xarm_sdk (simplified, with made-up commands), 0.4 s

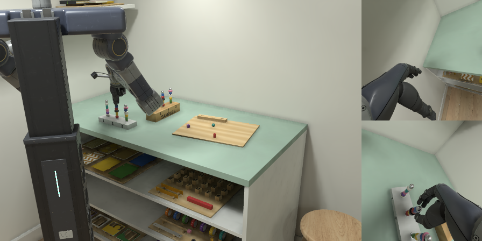R 524 -201 123, 0 0 -100, 100 -3 0, 21, tips 15 29 124, 24 64 126, 6 65 125, -10 40 66, -21 39 60. L 495 182 246, 0 0 -100, -100 0 0, 96, tips 15 12 123, 21 -106 124, 4 -106 125, -13 -107 122, -28 -104 102. Base. Camera -1255 -245 683, 92 -15 -36, -17 -98 -2
right.set_servo_cartesian([524.1, -200.9, 122.5, 180.0, 0.0, 88.2])
right.set_gripper_position(185)
right.move_thumb(14.8, 28.7, 124.3)
right.move_index(23.6, 64.4, 125.6)
right.move_middle(6.2, 64.7, 125.3)
right.move_ring(-9.6, 40.0, 65.7)
right.move_little(-20.9, 38.9, 59.7)
left.set_servo_cartesian([495.1, 181.8, 245.8, 179.9, 0.1, -90.0])
left.set_gripper_position(850)
left.move_thumb(15.0, 12.0, 123.1)
left.move_index(21.1, -105.7, 124.2)
left.move_middle(4.0, -106.2, 125.3)
left.move_ring(-12.5, -106.9, 121.5)
left.move_little(-28.1, -104.4, 102.2)
base.move(0.0, 0.0, 0.0)

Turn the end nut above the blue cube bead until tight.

right.set_servo_cartesian([524.6, -200.3, 122.7, 180.0, 0.0, 89.2])
right.set_gripper_position(126)
right.move_thumb(14.8, 33.6, 124.3)
right.move_index(23.6, 58.4, 125.6)
right.move_middle(6.1, 59.7, 125.3)
right.move_ring(-9.7, 40.1, 65.7)
right.move_little(-20.7, 38.8, 59.7)
left.set_servo_cartesian([495.4, 182.1, 245.6, 179.8, 0.1, -90.0])
